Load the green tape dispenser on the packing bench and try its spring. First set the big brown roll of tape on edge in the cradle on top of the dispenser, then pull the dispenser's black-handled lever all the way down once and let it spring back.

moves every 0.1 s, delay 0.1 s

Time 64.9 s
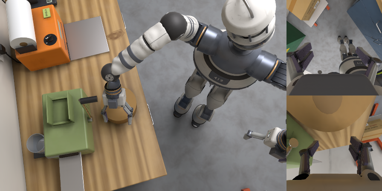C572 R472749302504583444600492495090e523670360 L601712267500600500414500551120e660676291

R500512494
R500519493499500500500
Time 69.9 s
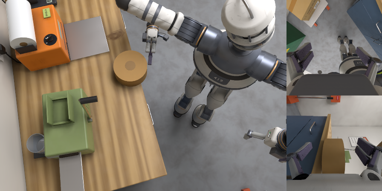C572 R508769380489499401500400501120e482712421 L601712268500600500414500551120e660676291

hold
R499499499500499500480
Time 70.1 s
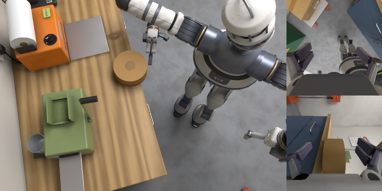C572 R508769380489500401500400500120e482712421 L601712268500600500414500551120e660676291

R497499496
R493500491501500500475
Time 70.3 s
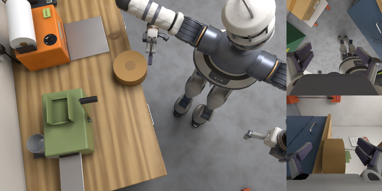C572 R508769380490500401500400500120e482712421 L601712268500600500414500551120e660676291

R488500485501500500500
R484500482501500500473
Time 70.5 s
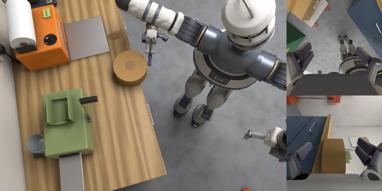C572 R507769379490500401500400500119e482711420 L601712268500600500414500551120e660676291

R483500482
R484500485500500500500e498494488
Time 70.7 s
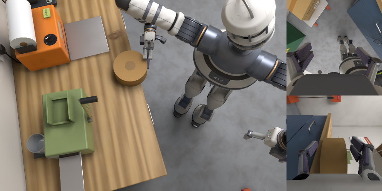C572 R504769375490500400500400500092e482709418 L601712268500600500414500551120e660676291

R487500489e497498487
R491501493e497499490
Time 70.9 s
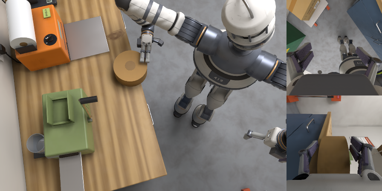C572 R500769372491500400500400500092e482707416 L601712268500600500414500551120e660676291

R496500496e499499495
R499500499e499500497
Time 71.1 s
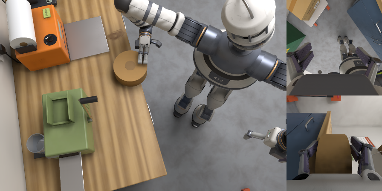C572 R498769370491500400500400500092e481707414 L601712267500600500414500551120e660676291

R500500500e500499500
R500500500500500500460e500501500
